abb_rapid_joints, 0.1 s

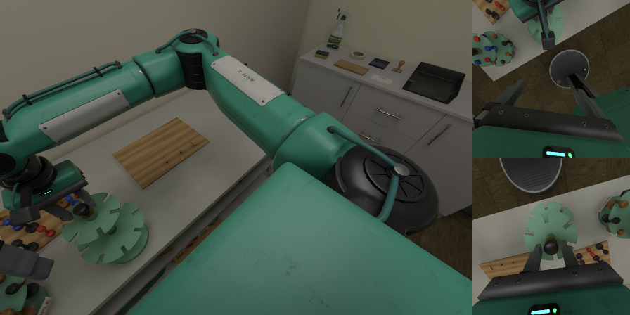R joints 95 10 -94 98 94 -86 -89, 505 66 258, 0 0 -100, 6 100 0, 39. L joints 108 38 -72 134 -60 100 -118, 336 124 430, 0 0 -100, -61 -79 0, 110. Torso joints 698. Base. Camera 109 -53 684, 44 -45 -78, -71 -70 0
T_ROB_R: MoveAbsJ [95.1,10.5,-94.2,98.4,94.4,-85.9,-89.1], vmax, fine, tool0;
T_ROB_R: g_MoveTo 39.4;
T_ROB_L: MoveAbsJ [108.1,38.4,-72.5,133.5,-59.7,99.8,-117.6], vmax, fine, tool0;
T_ROB_L: g_MoveTo 110.0;
Set_torso [698.4];
Set_base [0.0,0.0,0.0];

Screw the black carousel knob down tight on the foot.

T_ROB_R: MoveAbsJ [95.1,10.7,-94.2,98.6,94.3,-85.7,-89.0], vmax, fine, tool0;
Set_base [0.0,-0.1,0.0];
